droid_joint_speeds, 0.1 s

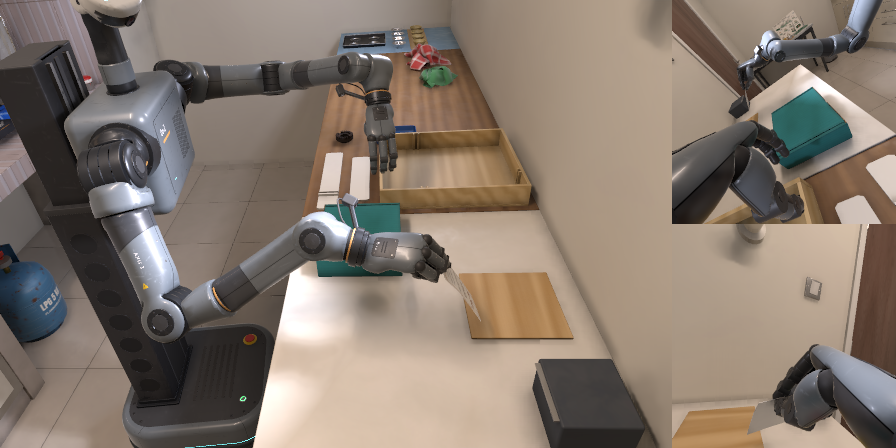R joints 9 27 8 111 1 -49 56, 649 -420 161, 72 11 -69, 60 -59 53, 0, tips 16 39 122, 24 48 124, 6 45 64, -14 43 56. L joints 65 45 -46 92 99 -75 -33, 589 34 131, -2 -1 -100, -4 100 -1, 55, tips 17 -11 124, 27 -82 125, 6 -83 124, -16 -83 121. Torso joints 558. Base. Camera 478 -1053 712, 0 82 -57, 100 -5 -8

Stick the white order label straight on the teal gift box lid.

[-0.20, -0.36, -0.32, 0.53, -0.53, -0.35, 0.14, 0.99, 0.000, 0.000, 0.000, -0.001, -0.015, 0.002, 0.000, 0.000, 0.000, 0.000, 0.000, 0.000, 0.00, 0.00, 0.00, 0.00, 0.00, 0.00, 0.00, 0.43, 0.000, 0.000, 0.000, 0.000, 0.000, 0.000, 0.000, 0.000, 0.000, 0.000, 0.000, 0.000, 0.000, 0.000, 0.000, 0.00]
